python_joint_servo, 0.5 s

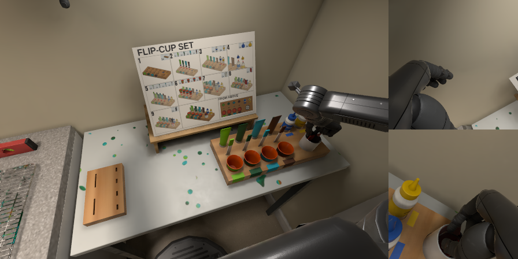R joints 78 84 -99 109 46 -96 128, 331 -561 108, 0 -10 -99, -11 -99 10, 3, tips 15 34 124, 16 60 126, 6 44 67, -10 41 59, -22 41 53. L joints 106 12 -55 61 56 -104 38, 582 91 513, 0 0 -100, -100 0 0, 96, tips 15 12 123, 21 -106 124, 4 -106 125, -13 -107 122, -28 -104 102. Torso joints 351. Base. Head -17 50. Camera 69 -25 619, 61 -19 -77, -29 -96 0
right.servo_j([1.366, 1.461, -1.734, 1.910, 0.805, -1.674, 2.236])
right.gripper.move(0.003)
right.move_thumb(0.015, 0.034, 0.124)
right.move_index(0.016, 0.060, 0.126)
right.move_middle(0.006, 0.044, 0.067)
right.move_ring(-0.010, 0.041, 0.059)
right.move_little(-0.022, 0.041, 0.053)
left.servo_j([1.853, 0.218, -0.953, 1.073, 0.981, -1.821, 0.664])
left.gripper.move(0.096)
left.move_thumb(0.015, 0.012, 0.123)
left.move_index(0.021, -0.106, 0.124)
left.move_middle(0.004, -0.106, 0.125)
left.move_ring(-0.013, -0.107, 0.122)
left.move_little(-0.028, -0.104, 0.102)
torso.move(0.351)
base.move(0.000, 0.000, 0.000)
head.move(-0.298, 0.872)

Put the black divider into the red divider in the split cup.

right.servo_j([1.419, 1.519, -1.672, 1.957, 0.830, -1.744, 2.153])
right.gripper.move(0.013)
right.move_thumb(0.015, 0.025, 0.124)
right.move_index(0.015, 0.068, 0.126)
right.move_middle(0.006, 0.044, 0.073)
right.move_ring(-0.010, 0.040, 0.064)
right.move_little(-0.022, 0.040, 0.058)
left.servo_j([1.853, 0.219, -0.953, 1.075, 0.981, -1.821, 0.665])
head.move(-0.297, 0.870)
